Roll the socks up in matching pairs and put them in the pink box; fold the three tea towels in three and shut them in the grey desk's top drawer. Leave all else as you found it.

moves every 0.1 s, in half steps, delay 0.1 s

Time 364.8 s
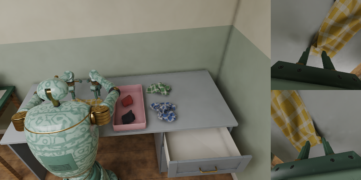C541 R396782560499597477533522592040e445736518 L342782562499597477526478406040e301731514

R503482492506536495503 L495482494507464505500
R504480494509536496500 L495482494507464505500e476496496
R504480494509536496500 L495480494507464505503
R504480494508536494500 L495480494509464504500
R504480494508534494500 L495480494509466504500
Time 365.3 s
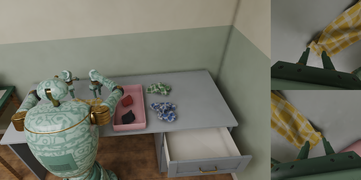C541 R397777558497599486564512576043e452732518 L341777560501599486559488420043e292728513

R504482494506534495500 L495482494509466504500
R504480496507536496500 L496482496507464505500
R506480495509536496500 L496480496507464505500
R504482494509532496500 L495480494507468505500
R504488494504520496500 L496488496505480502500
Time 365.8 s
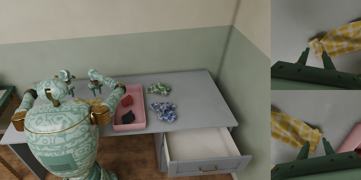C541 R398773557499600493584505555043e456727518 L340773559500600493580496440043e288725512

hold
R500500500500502500500 L501500497500498500500
R500500500
hold
R499500498500502500500 L500500500500498500500
